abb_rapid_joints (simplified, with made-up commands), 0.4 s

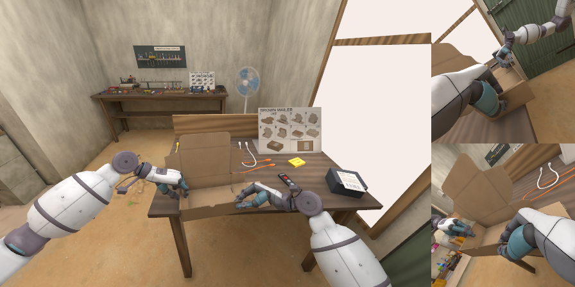R joints 35 28 -8 110 80 -63 34, 638 -94 876, -23 90 -37, 97 18 -15, 0, tips 21 44 153, 29 61 153, 7 64 154. L joints 62 47 -35 104 96 -67 -49, 669 151 882, 4 -27 -96, -16 95 -27, 0, tips 21 -49 151, 23 -79 154, 9 -56 79. Torso joints 436. Base. Head 0 31. Camera 226 0 1413, 85 0 -52, 0 -100 0
T_ROB_R: MoveAbsJ [35.4,28.2,-8.2,110.2,79.9,-63.2,34.5], v10, fine, tool0;
T_ROB_R: g_MoveTo 0.0;
T_ROB_R: Set_thumb [21.0,44.2,152.6];
T_ROB_R: Set_index [28.8,61.0,152.8];
T_ROB_R: Set_middle [6.8,63.7,154.3];
T_ROB_L: MoveAbsJ [62.0,46.9,-35.1,103.8,95.9,-67.3,-48.5], v10, fine, tool0;
T_ROB_L: g_MoveTo 0.0;
T_ROB_L: Set_thumb [21.4,-49.3,151.0];
T_ROB_L: Set_index [23.3,-79.4,153.9];
T_ROB_L: Set_middle [8.9,-56.3,78.8];
Set_torso [436.0];
Set_base [0.0,0.0,0.0];
Set_head [0.0,31.5];

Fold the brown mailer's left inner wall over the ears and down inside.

T_ROB_R: MoveAbsJ [35.4,28.2,-8.3,110.2,79.8,-63.2,34.8], v10, fine, tool0;
T_ROB_R: Set_thumb [24.0,68.1,143.7];
T_ROB_R: Set_index [28.7,51.8,148.7];
T_ROB_R: Set_middle [6.8,51.1,147.4];
T_ROB_L: MoveAbsJ [64.9,46.6,-37.8,104.4,91.6,-69.8,-44.5], v30, fine, tool0;
T_ROB_L: Set_thumb [21.4,-48.0,151.1];
T_ROB_L: Set_index [23.3,-80.4,153.9];
T_ROB_L: Set_middle [9.0,-56.3,78.7];
Set_base [0.1,-0.1,0.0];
